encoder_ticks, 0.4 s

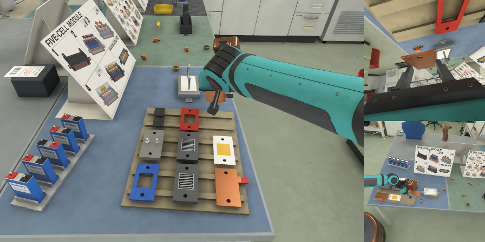R joints 71 -1 107 -35 37 51, 219 -706 109, -13 -71 -70, 98 -18 0, 58. Base. Camera 424 -61 541, -12 -75 -65, -99 14 2
2858,2039,3263,1645,2472,2623,58,0,0,2048

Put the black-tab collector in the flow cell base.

2863,2137,3109,1703,2506,2539,46,0,0,2048
